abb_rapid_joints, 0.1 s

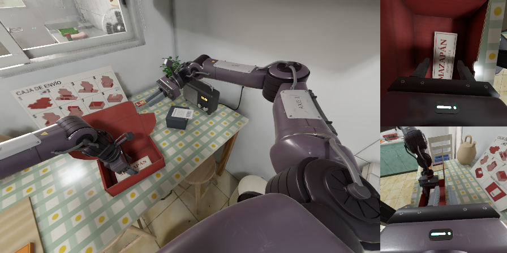R joints 98 53 -106 73 -27 69 61, 601 -172 253, -2 95 -32, 100 2 -2, 20. L joints 97 19 -111 88 -57 12 72, 506 -5 43, 0 -26 -96, -100 -1 0, 70. Torso joints 628. Base. Camera 124 -47 590, 57 -39 -72, -56 -83 0
T_ROB_R: MoveAbsJ [98.5,53.0,-106.3,72.6,-26.8,69.0,60.9], vmax, fine, tool0;
T_ROB_R: g_MoveTo 19.9;
T_ROB_L: MoveAbsJ [96.7,19.3,-110.7,88.0,-57.0,12.0,71.7], vmax, fine, tool0;
T_ROB_L: g_MoveTo 70.2;
Set_torso [628.3];
Set_base [0.0,0.0,0.0];

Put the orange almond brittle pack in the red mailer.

T_ROB_L: MoveAbsJ [100.3,20.8,-108.1,90.1,-60.8,14.5,72.7], vmax, fine, tool0;
Set_base [-0.1,0.0,0.0];
